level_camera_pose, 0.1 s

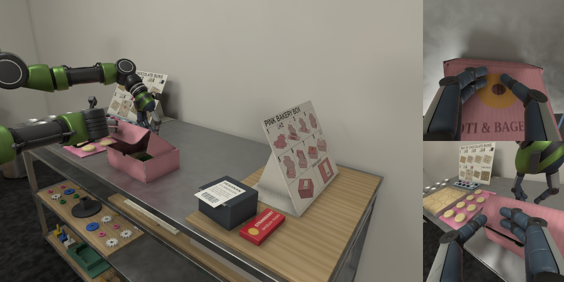R -350 290 892, 10 34 94, 99 1 -10, 21, tips 0 -20 146, 12 19 147, -12 19 146. L -220 338 994, 18 98 8, 77 -9 -63, 22, tips 0 20 146, 12 -19 146, -12 -19 146. Base. Camera 463, 1 35 94, 100 -2 0
R412572473510534594599501490021t500500500i500500500m500500500 L445585499518598508577491437022t500500500i500500500m500500500 B500500500

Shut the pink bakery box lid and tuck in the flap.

R414578474510527596599500490022m500500501 L445585498518598508577491437021i500499500
